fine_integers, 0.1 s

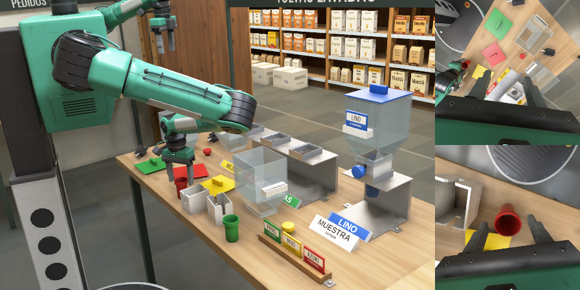R 326 48 73, 1 0 -100, -70 71 0, 72. L 384 358 486, 0 0 -100, 72 69 0, 60. Base. Camera 106 -1285 710, 25 90 -36, 95 -29 -8
32620,4770,7281,-11927,29009,-22,7200,38368,35818,48625,12320,28869,5,5964,0,0,0

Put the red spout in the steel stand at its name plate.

32609,4869,7310,-11918,29005,-20,3200,38371,35808,48625,12321,28870,11,5964,9,-14,-1
